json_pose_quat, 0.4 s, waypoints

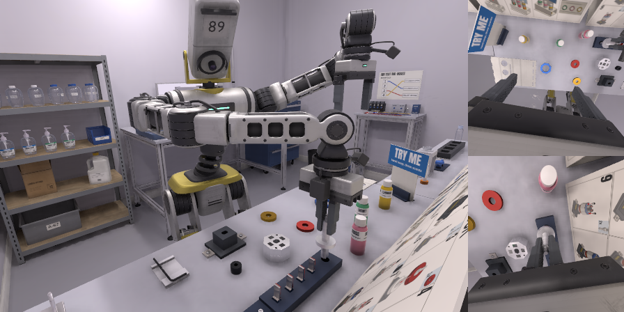R 546 27 99, 1 0 -100, 98 19 1, 11. L 404 269 316, 0 0 -100, 4 -100 0, 110. Base. Camera 860 -354 394, -84 45 -28, 48 87 -4
{"right": {"position": [0.546, 0.027, 0.099], "rotation": [0.003, 0.637, 0.771, 0.001], "gripper": 0.011}, "left": {"position": [0.404, 0.269, 0.316], "rotation": [0.000, 1.000, 0.021, 0.001], "gripper": 0.110}, "base": [0.000, 0.000, 0.000]}

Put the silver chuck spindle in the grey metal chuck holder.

{"right": {"position": [0.495, -0.020, 0.131], "rotation": [0.003, 0.637, 0.771, -0.001], "gripper": 0.000}}
